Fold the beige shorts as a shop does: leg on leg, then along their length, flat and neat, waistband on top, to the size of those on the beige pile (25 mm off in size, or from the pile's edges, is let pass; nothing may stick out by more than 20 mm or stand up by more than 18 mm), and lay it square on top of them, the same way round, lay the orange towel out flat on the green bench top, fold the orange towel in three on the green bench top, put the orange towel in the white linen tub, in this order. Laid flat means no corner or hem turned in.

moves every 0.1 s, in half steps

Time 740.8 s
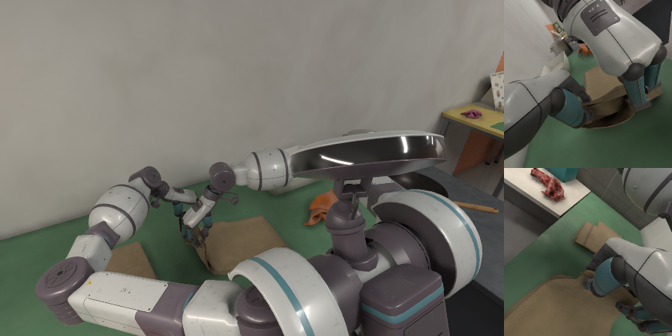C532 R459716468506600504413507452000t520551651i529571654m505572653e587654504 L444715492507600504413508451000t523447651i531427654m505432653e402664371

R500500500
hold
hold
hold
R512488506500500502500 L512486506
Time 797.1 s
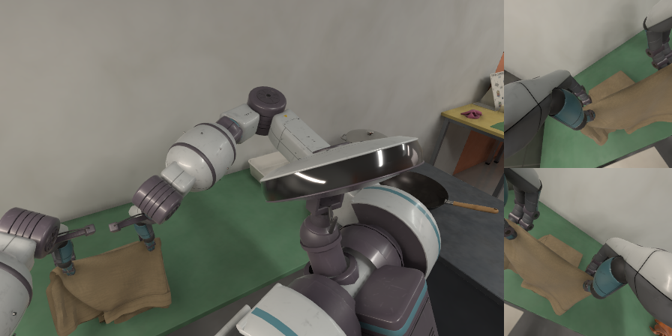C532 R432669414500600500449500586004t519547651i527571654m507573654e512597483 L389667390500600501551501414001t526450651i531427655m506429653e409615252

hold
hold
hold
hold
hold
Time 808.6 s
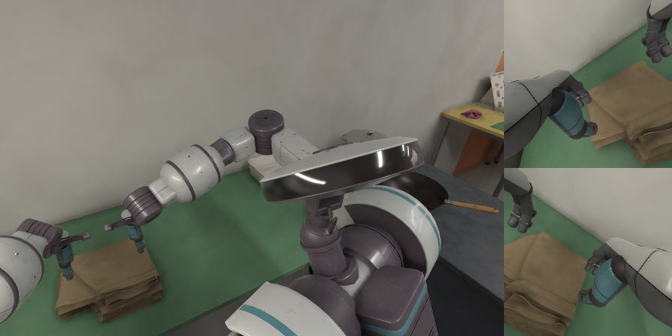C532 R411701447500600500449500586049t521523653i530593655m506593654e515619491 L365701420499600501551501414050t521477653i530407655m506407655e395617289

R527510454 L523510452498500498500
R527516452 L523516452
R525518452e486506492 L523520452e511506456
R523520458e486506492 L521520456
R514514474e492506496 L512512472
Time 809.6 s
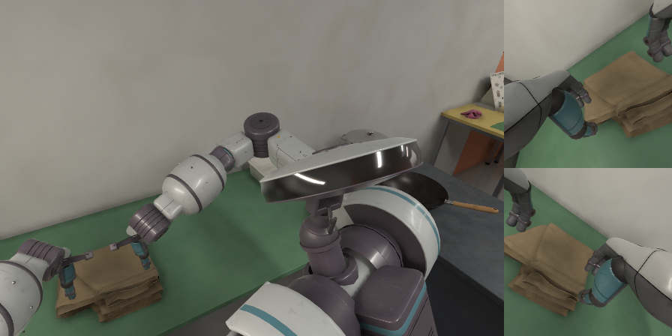C532 R417706436500600500449500586049t521523653i530593655m506593654e512621489 L371706408500600500551500414050t521477653i530407655m506407655e398620276

hold
R498500500 L498500500
R498500500 L498500500
hold
hold
R496504486506498504500t500501500i500499500m500499500 L488508506t501500500
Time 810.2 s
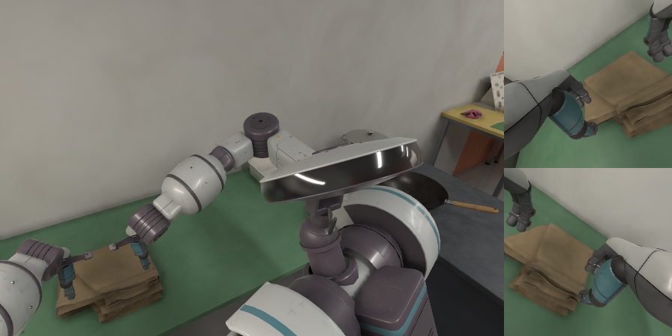C532 R417705435500600500449500586049t521523653i530593655m506593654e512621489 L371706408500600500551500414050t521477653i530407655m506407655e398620276

R494510476512500508500t500502500i500498500 L476516514t501499500i500501500m500501500
R492514470516500508500t500503500 L470522518
R490514472516500508500t501508499i500495499m500498499 L468522515t500499500
R490512472516500508500t500502500i500498500m500497500 L470520516e494500524
R494512474516500510500t500505500i500496500m500498500 L474520516t500499500i500501500m500501500
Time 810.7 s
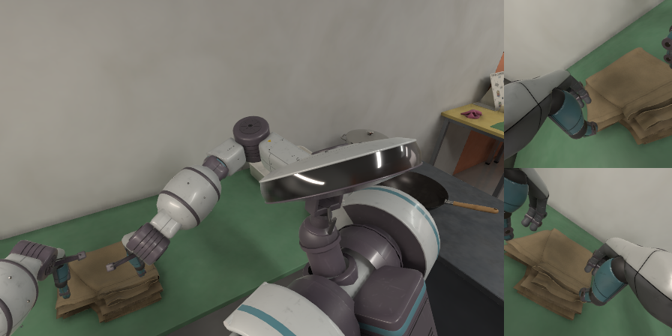C532 R415708429493599512449486585040t522529653i530589654m506591654e503622482 L363711412500600500551499414048t522476653i530408655m506408655e396621282

R494512476516500510500t500498501i500501501m500500501 L478518516
R494516478516500508500t500501500i500498500m500498500e465502467 L480522514
R490514480514500508500t500502500i500498500 L480518514
R490512482514500508500t500509498i500493498m500496499 L482520510t500499500i500501500m500501500
R492514484516500508500t500501500i500498500m500498500 L484520510
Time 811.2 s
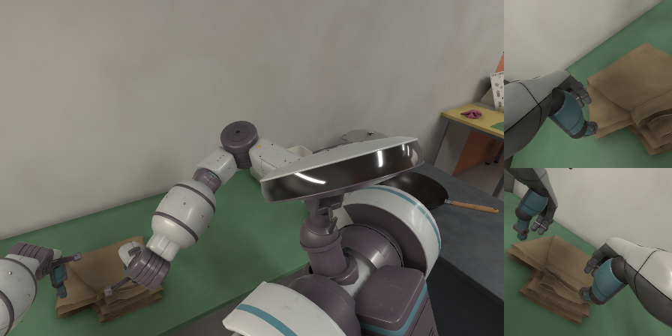C532 R413711424485596526451470582035t522531653i530586654m506588654e495623474 L358716415500600500551499414047t522476653i530409655m506409655e394623288

R490514486516500510500t500502500i500498500 L488518510
R490514490514500510500t500506499i500496500m500498500 L490518510
R490514492514500508500t500498500i500501500m500501500 L492520510
R490516494514500508500m500499500e474506470 L494520510
R488516492514500508500t500494501 L494520510
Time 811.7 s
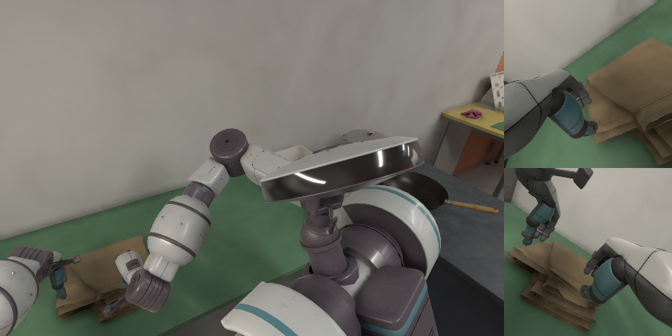C532 R410715422477590538454456577032t522533652i530584654m506587654e487626466 L355721418500600500551500414045t522475653i530409655m506409655e393625292

R488516492514500508500t500497501 L494520508
R490516492514500508500 L494520506
R490516494514500508500 L494518506e498502514
R490514496514500508500e484530480 L494518506
R492516498514500508500e490540488 L496516506
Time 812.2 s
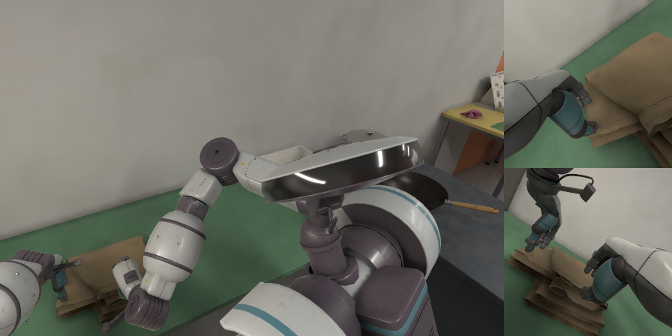C532 R406718420471582549458443571035t521530653i530586654m506586654e482630459 L354726420500600500551500414045t522475653i530409655m506409655e393627296

R494518498514500508500e490544486 L498518504
R494514498514500508500e492536488 L498514504
R496514498512500508500e492534486 L498514502
R498514500508500506500e498534494 L498512500
R498514502e504530504 L500512500
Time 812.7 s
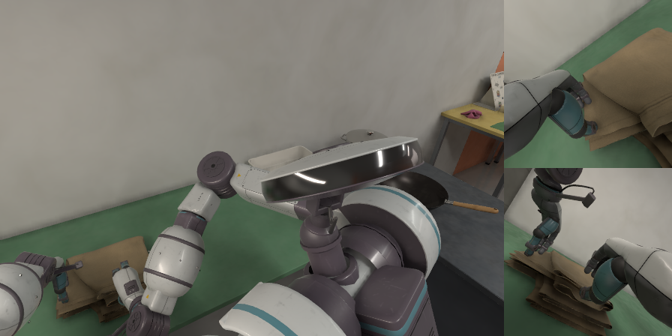C532 R405722420466575557462433564035t521530653i530586654m506586654e480640457 L353729421500600500551500414045t522475653i530410655m506409655e392628297

R498512504e508526508 L500514498
R498512504e508522508 L500516498
R496512504e506522506 L498520498i500499500
R496514504e506522506 L498522498
R496512504e508520508 L500526498t500498500i500498500
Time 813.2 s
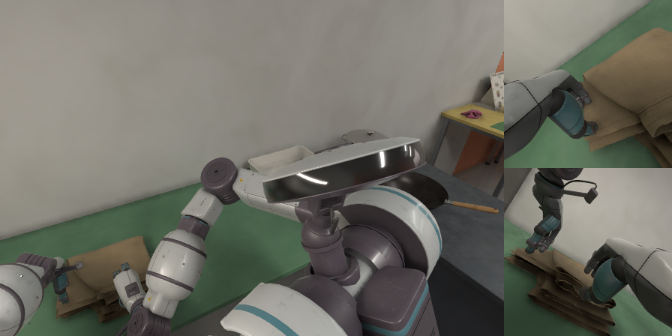C532 R405725421466574557462433564035t521530653i530586654m506586654e482647458 L353730421500600500551500414045t521476653i530410654m506410655e392629298

R494512506e508520506 L500528498
R494512506e508522506 L500530498
R494512506e508522506 L498532498i500498501
Re506514506 Lt500497500i500497501m500499500
hold
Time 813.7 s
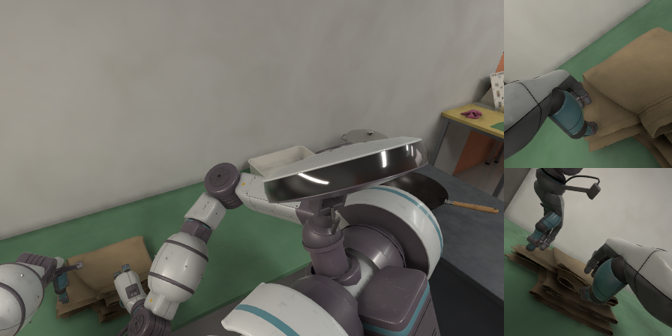C532 R405727422466574557462433564035t522531653i530586654m506586654e484652460 L353730421500600500551500414045t521476653i530411654m506410654e392629298

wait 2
Lt501496501
Li500496502
R492506504
R492508506t500499500 Lt501496500
R492508506 Li501495501
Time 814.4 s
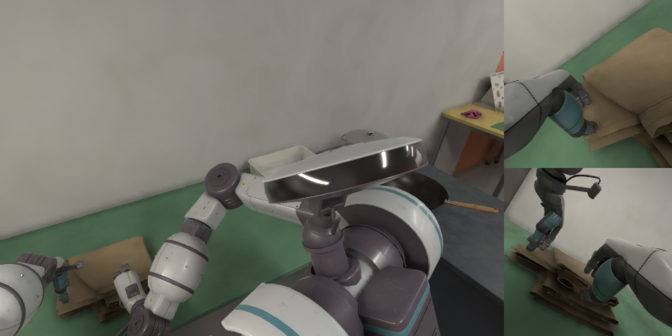C532 R404727422466574557462433564034t521531653i530586654m506586654e484652460 L353729421500600500551500414045t521475654i529411655m506409654e392629298

hold
hold
R494504504t500497500 L498526498t501496499i501495500
R494502506 L498518498i501494500
R494500506 L498512498
R494500506 L498508500
